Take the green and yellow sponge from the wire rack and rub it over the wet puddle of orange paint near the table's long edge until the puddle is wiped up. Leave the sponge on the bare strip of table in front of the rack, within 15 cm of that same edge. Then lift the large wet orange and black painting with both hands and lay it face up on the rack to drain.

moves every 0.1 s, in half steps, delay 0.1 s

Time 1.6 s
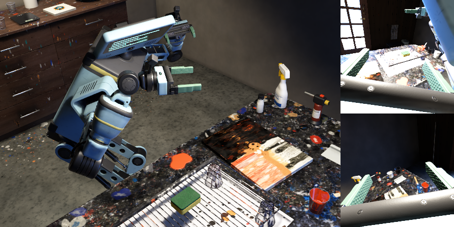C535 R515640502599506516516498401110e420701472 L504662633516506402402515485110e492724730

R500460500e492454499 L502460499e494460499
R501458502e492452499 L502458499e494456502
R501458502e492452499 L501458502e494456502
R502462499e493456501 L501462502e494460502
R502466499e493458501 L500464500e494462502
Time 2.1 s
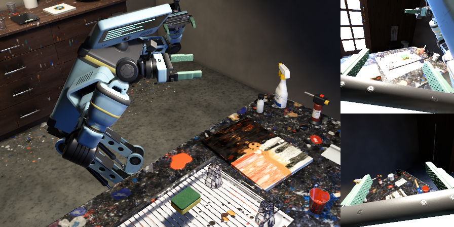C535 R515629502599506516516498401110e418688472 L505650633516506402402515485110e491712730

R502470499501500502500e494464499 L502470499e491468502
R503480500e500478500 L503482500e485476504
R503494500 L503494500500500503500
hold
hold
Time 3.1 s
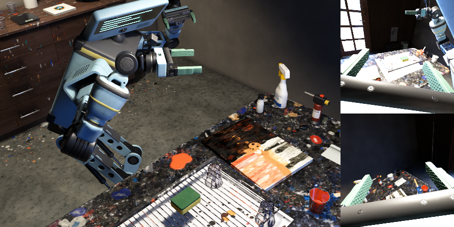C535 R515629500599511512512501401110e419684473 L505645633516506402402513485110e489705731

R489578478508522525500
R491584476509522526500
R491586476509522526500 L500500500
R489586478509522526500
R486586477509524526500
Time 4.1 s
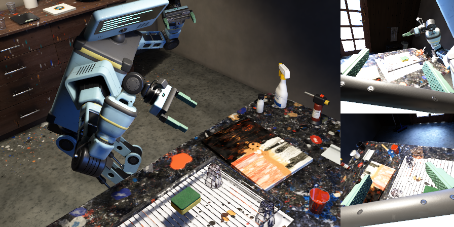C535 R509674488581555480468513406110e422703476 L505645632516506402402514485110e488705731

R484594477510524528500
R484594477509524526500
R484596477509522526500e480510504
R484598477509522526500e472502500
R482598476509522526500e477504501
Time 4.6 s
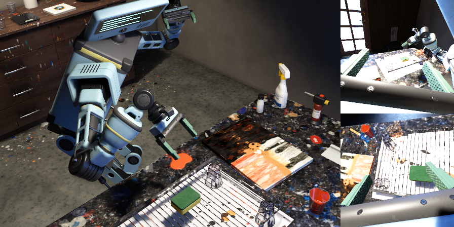C535 R504703481557576470443511418110e416710478 L505645632516506402402514485110e488705731

R481600477509522526500e479498499
R482598478509522526500e478488495
R483584480506520523500
R486574483505518519500
R490556488504512515500
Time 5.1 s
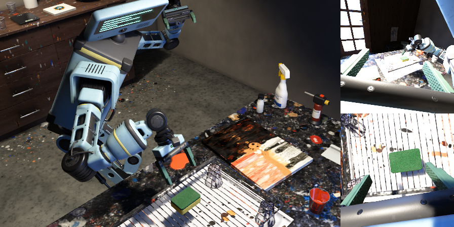C535 R500726476534588468428503430110e413709477 L505645632516506402402514485110e488705731

R492536491503508510500
R496518495
R499506498501502502500
R500500500
hold
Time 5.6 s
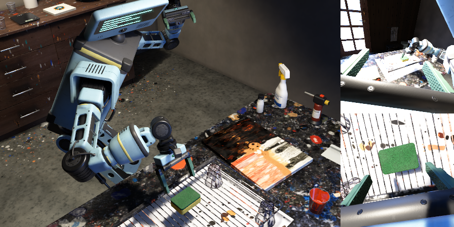C535 R499733474527591469424500435110e413709477 L505645632516506402402514485110e488705731

R502502499
R507516486500498500500
R512532474
R515546472500498500500
R515554477
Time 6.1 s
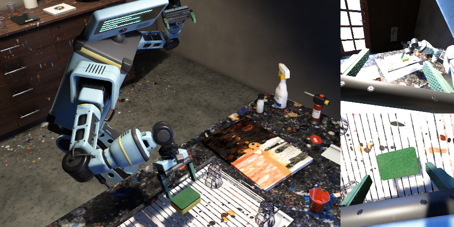C535 R501739470527591469425500434110e412710478 L505645632516506402402514485110e488705731

R513546484
R509532490
R506514495
hold
R500500500
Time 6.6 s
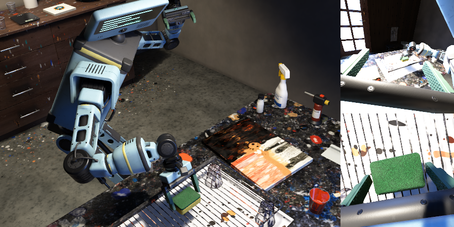C535 R503746467527591469425500434110e413712478 L505645632516506402402514485110e488705731

R500500500500500500465
hold
hold
hold
hold
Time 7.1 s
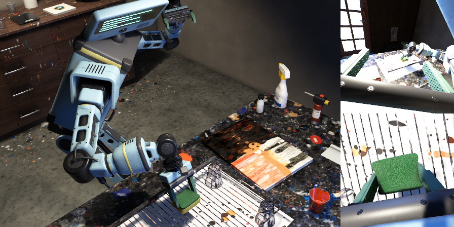C535 R503746467527591469425500434076e413712478 L505645633516506402402514485110e488705731

hold
hold
hold
R500476500
R501452507
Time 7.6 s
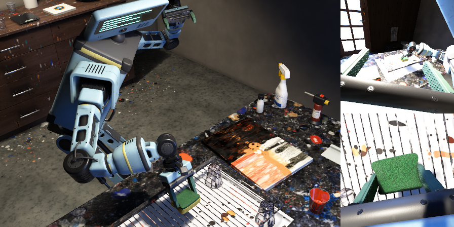C535 R503744467527591469425500434076e413711478 L505645632516506402402514485110e488705731

R498450538500510500500
R492466572500520500500
R490482591500524500500e532470492
R490496597500526500500e546486498
R488502598500526500500e556510508
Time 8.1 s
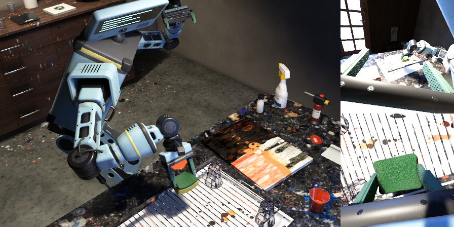C535 R501736486522591464415500447076e421705476 L505645632516506402402514485110e488705731

R491504599500526500500e567520515
R492502585500522500500e562518516
R494500568502518499500e553502513
R495500559503516500500e548478504
R495500559501516502500e550462500
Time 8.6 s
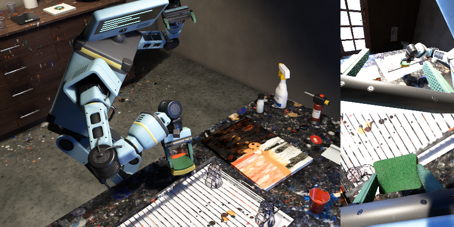C535 R500737506515591461407500464076e434708479 L505645632516506402402514485110e489705731

R493502560501516502500e554456505
R493502560500516500500e556454508
R490506566500516500500e562458516
R487514581503520500500e574468529
R484526587501524502500e580478540
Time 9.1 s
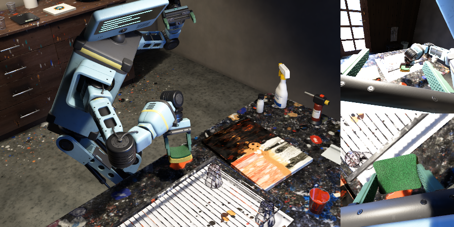C535 R498738526508591459402500481076e454695483 L505645632516506402402514485110e489705731

R479546578500522500500e570486540
R473566559500516500500e548502533
R470584536501510502500e524524522
R473588517503506500500
R479582509
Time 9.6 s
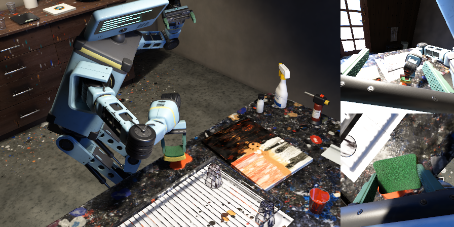C535 R491757540502591458400500495076e465699490 L505645632516506402402514485110e489705731

R488566505
R494550502500500500500
R498532501
R500514500
hold
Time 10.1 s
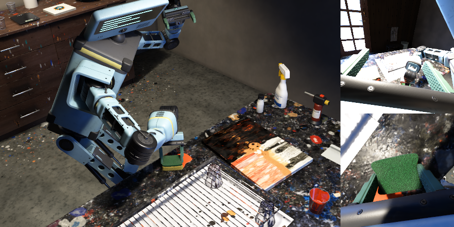C535 R490769541502591458400500495076e464705492 L505645633516506402402514485110e489705731

hold
hold
hold
R515502496
R530502493
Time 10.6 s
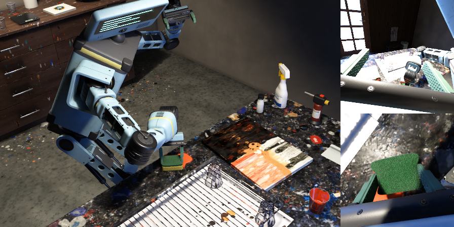C535 R490769540502591459400500495076e464705492 L505645633516506402402514485110e489705731

R547502503
R557502518e533496527
R555500535
R546500545
R528500555
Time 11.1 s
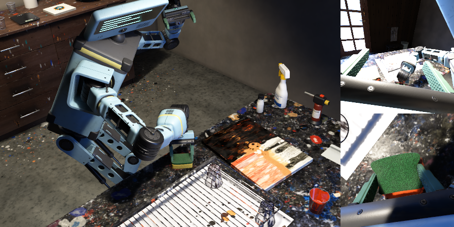C535 R503769546501591458400499495076e473705499 L505645632516506402402514485110e488705731

R508500556
R478500539
R455500514
R444502489
R443502469e471496465
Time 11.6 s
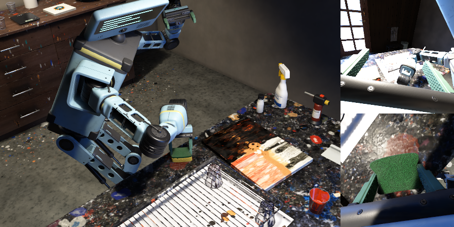C535 R497769553502591459400501495076e475708503 L505645633516506402402514485110e488705731

R452502454e463488455
R466500447e458484452
R491502445
R517502452
R542502475
